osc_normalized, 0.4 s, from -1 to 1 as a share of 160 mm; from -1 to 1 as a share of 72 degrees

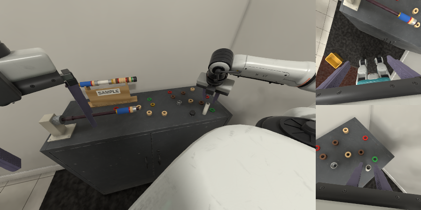R 265 -566 112, 9 -48 -87, -99 -17 -1, 38. L 372 4 249, 0 0 -100, 0 -100 0, 128. Head -44 40. Camera 130 -59 455, 55 -53 -65, -70 -72 0

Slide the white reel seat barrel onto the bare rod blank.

[-0.006, -0.047, -0.012, -0.019, 0.006, 0.009, 0.41, 0.000, 0.000, 0.000, 0.000, 0.000, 0.000, -1.00, 0.000, 0.000]
